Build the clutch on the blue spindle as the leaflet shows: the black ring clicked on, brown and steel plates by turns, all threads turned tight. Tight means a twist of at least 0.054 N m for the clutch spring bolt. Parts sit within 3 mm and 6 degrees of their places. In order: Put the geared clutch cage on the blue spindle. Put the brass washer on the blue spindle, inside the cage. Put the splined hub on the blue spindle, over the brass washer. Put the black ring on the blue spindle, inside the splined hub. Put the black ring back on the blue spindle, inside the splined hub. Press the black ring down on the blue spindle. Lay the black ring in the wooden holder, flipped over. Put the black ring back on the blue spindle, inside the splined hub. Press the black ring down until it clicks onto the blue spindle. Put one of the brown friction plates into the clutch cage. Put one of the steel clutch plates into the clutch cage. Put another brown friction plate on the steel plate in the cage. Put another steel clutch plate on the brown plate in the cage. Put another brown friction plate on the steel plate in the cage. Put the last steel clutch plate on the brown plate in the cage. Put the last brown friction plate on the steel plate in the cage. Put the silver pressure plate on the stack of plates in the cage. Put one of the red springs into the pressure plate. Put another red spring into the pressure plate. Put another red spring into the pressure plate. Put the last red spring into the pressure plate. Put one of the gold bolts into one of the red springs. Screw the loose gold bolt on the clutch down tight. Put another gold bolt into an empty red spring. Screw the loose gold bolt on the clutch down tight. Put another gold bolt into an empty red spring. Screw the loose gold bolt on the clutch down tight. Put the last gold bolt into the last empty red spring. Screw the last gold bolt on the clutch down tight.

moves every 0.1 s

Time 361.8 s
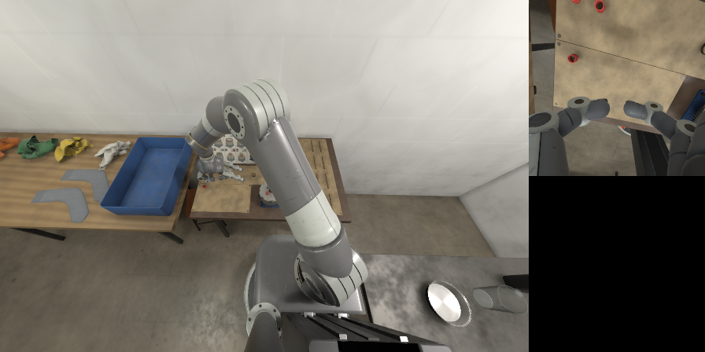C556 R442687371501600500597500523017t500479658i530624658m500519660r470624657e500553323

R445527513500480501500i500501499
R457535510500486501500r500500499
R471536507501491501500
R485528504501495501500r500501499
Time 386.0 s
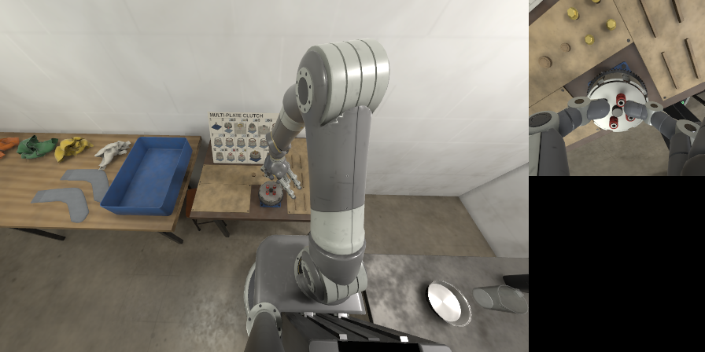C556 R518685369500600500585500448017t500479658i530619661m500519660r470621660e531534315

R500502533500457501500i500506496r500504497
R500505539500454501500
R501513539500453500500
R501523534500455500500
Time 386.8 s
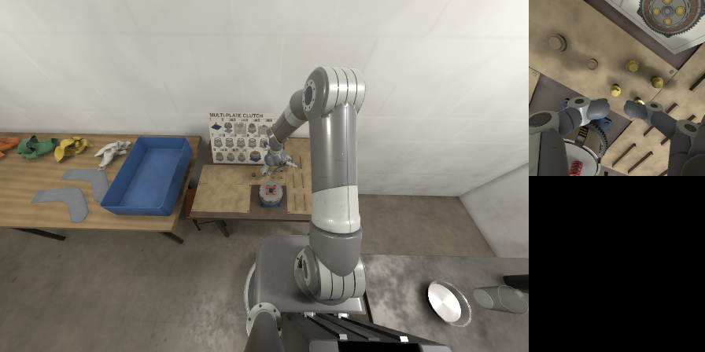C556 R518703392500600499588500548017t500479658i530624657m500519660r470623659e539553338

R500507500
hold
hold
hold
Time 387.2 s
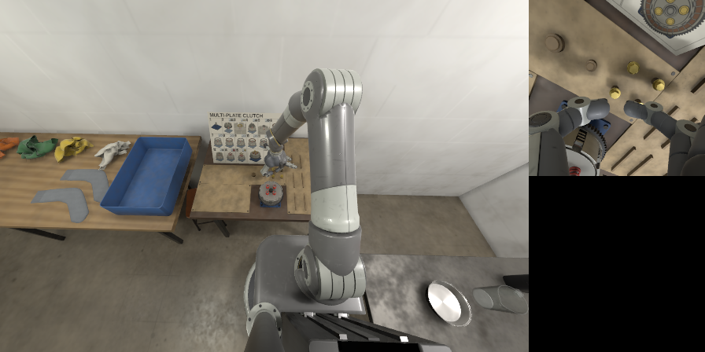C556 R518704392500600500588500548017t500479658i530624657m500519660r470623659e539554339

R499505500
R499510501
R500512501
R500511500e503508507
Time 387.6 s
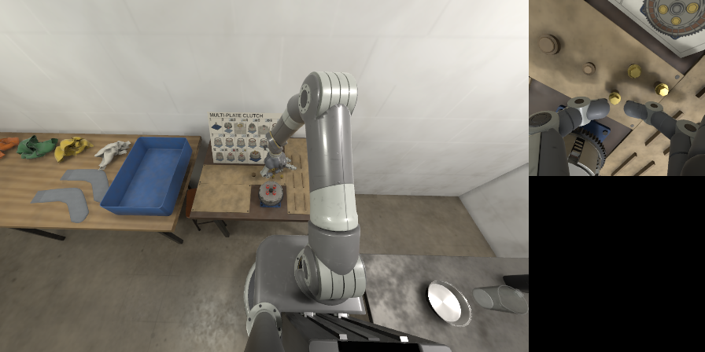C556 R518708392500600500588500548017t500479658i530624657m500519660r470623659e538556341

R500508500e503506505
R500505500
hold
R500500500
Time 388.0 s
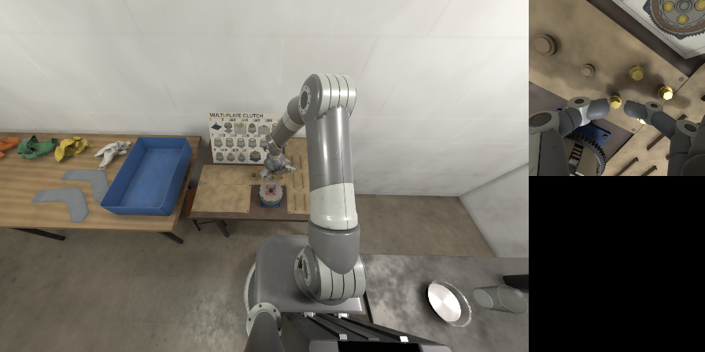C556 R518710392500600500588500548017t500479658i530624657m500519660r470623659e539558342

hold
hold
Rt500504500m500495500r500502498
Rt500505500
Rt500505500m500495500
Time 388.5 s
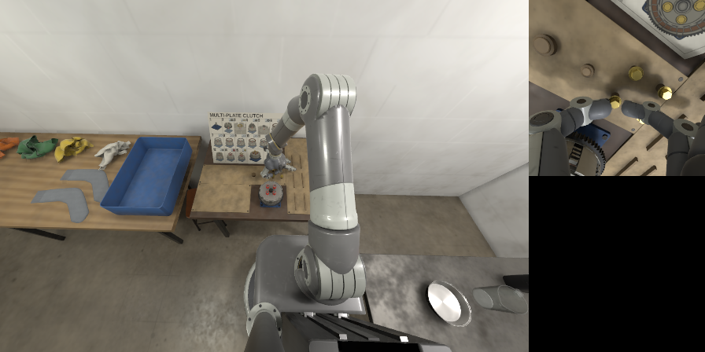C556 R518710392500600500588500548010t500482658i530624657m500515660r470622659e539558342

Rt500504500m500495500
Rt500504500m500495500
Rt500504500m500495500
Rt500500499m500499499
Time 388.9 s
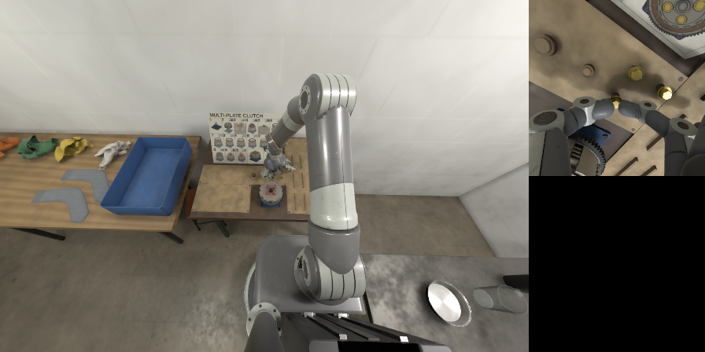C556 R518710392500600500588500548004t500484659i530624657m500512661r470622660e539558342

Rt500501498i500498502m500496497r500501499
R501499500t500502497i500494505m500494496r500497502
R500493500i500493506m500495497r500494505
R500484500500498500500t500504498i500492506m500495497r500494505
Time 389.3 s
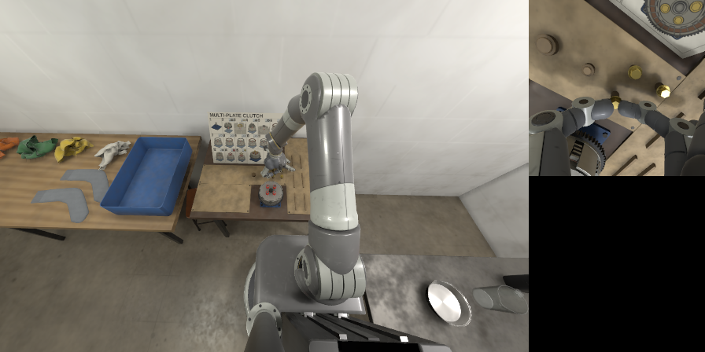C556 R518708392500600500588500548005t500484658i530619662m500511660r470615665e539557341

R500470499500493500500i500492506r500496503
R500459497500486500500i500492506
R500453495500473500500i500492505r500498501
R500453493500460500500i500493505r500498501
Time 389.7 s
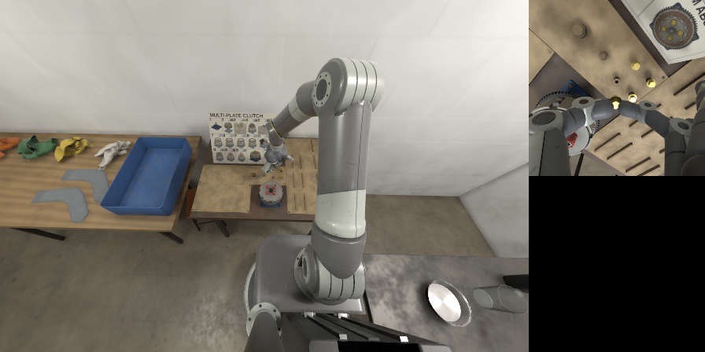C556 R518689391500600501568499573005t500484658i530609669m500512660r470611668e543547333

R500462491500452499500i500495503r500497502
R500472489500449499500i500495503r500495503
R500484486500447500500i500498501r500495503
R500494484500447500500i500498501e521496493
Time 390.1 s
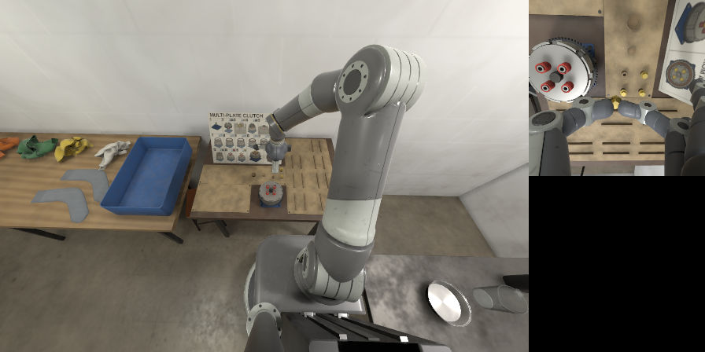C556 R518679385500600502495498600005t500484658i530604672m500512660r470606671e551539324

R500500481500446500500i500498501r500497502
R500501479500446500500
R499500477500446500500
R499500477500447500500i500498501
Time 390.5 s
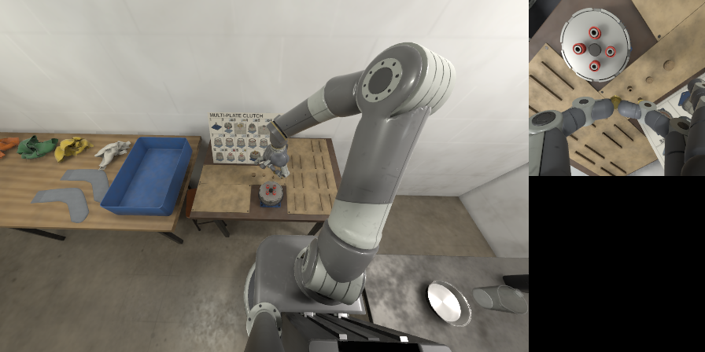C556 R518679376498600502423497563005t500484658i530603673m500512660r470604672e559538321

R500500479500446501500
R500500481500446501500e523504497
R500500483500447500500
R500500486499446500500
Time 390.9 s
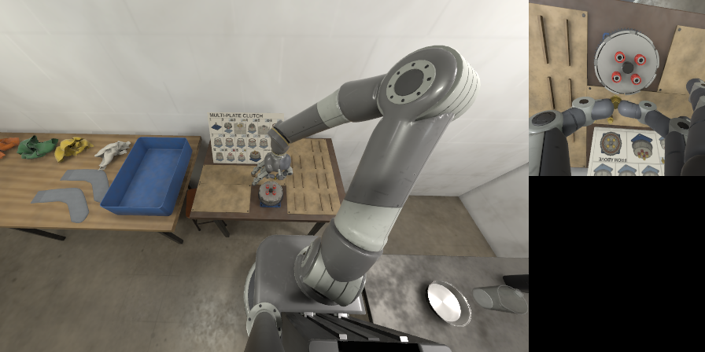C556 R518679368497600500401497485005t500484658i530601673m500512660r470604672e568539319

R500500488499447501500
R500501491499450501500
R500502493500460500500
R500503496500472500500
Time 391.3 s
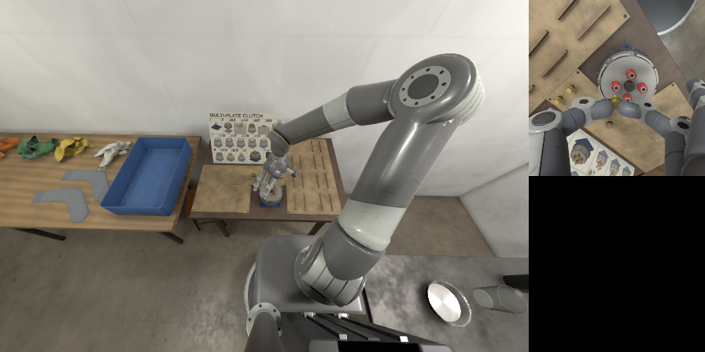C556 R518679364497600497433496426005t500484658i530601673m500512660r470604672e574542320

R500507498500485500500
R500510499500495500500
R499507499
R499502500
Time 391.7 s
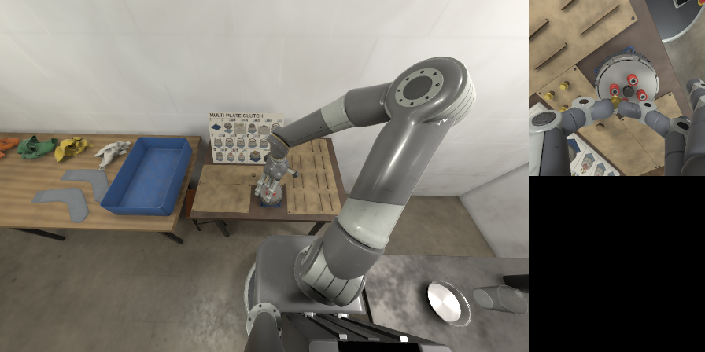C556 R517682363497600497440496420005t500484658i530601673m500512660r470604672e575544322

hold
hold
R501501500500500500500
R501502499
R501503499501500499500
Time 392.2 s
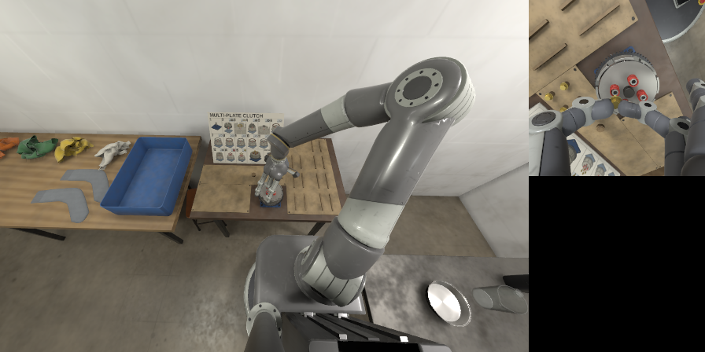C556 R518683363497600497440496420005t500484658i530601673m500512660r470604672e575544322

R500504500
R499504500
R500504500
R501504500
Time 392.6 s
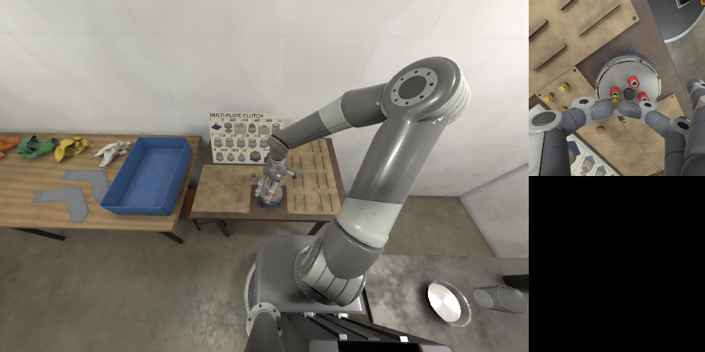C556 R518685363498600498440497420005t500484658i530601673m500512660r470604672e574545323

R500503500
R500503500
R500504500
R500504499e502504503
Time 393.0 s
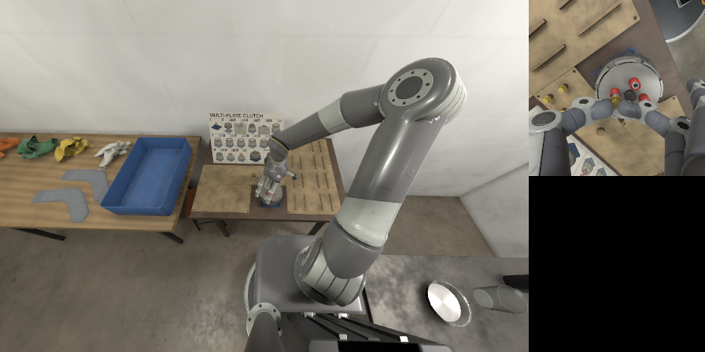C556 R518686363498600498440497420005t500484658i530601673m500512660r470604672e574546325

R500504500
R500504500
R500504500
R500503500
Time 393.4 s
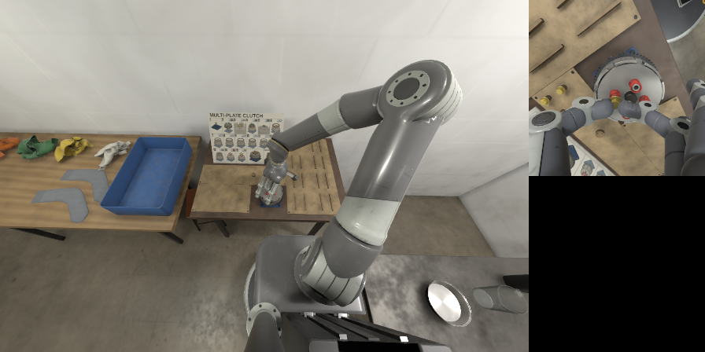C556 R518688363498600498440497420005t500484658i530601673m500512660r470604672e574547326

R500502500
hold
hold
R500500500501510499500
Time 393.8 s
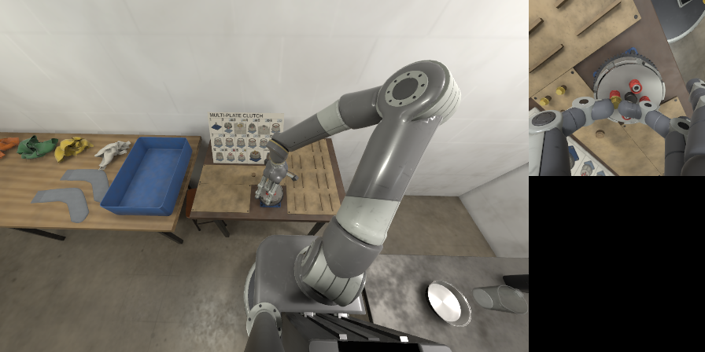C556 R518688363498600498438497422005t500484658i530601673m500512660r470604672e574547326

R500500500502522498500
R499500500502533498500
R499500500500542499500
R500500501500547500500
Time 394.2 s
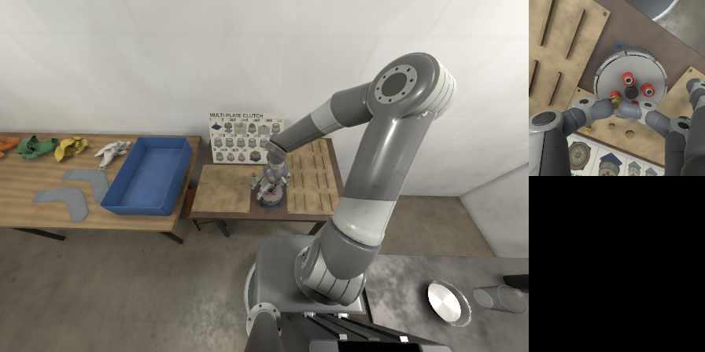C556 R517688363500600500406500466005t500484658i530601673m500512660r470604672e568544325

R500500501500550500500e488494497
R500500501500552500500
R500500501500554500500
R500500501500554500500
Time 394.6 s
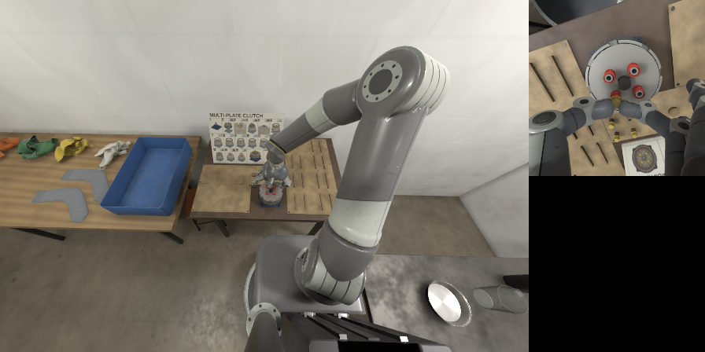C556 R517688364500600500411500545005t500484658i530601673m500512660r470604672e561540323

R500500501500553500500
R500500501500553500500
R501500501500553500500
R501500501500554500500e486496497
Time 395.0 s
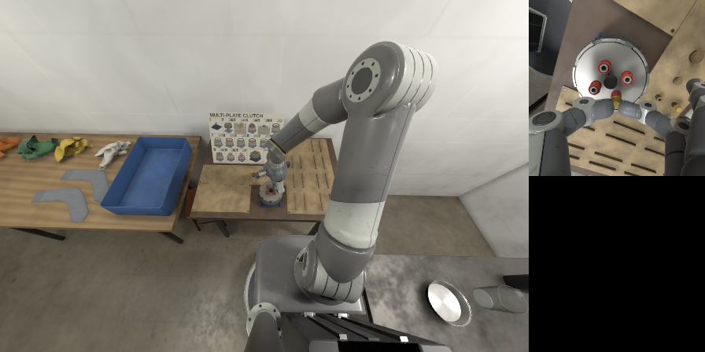C556 R517688364500600500473500596005t500484658i530601673m500512660r470604672e553538321

R501500501500554500500
R502500501500553500500
R502500501500553500500
R502500501500554500500
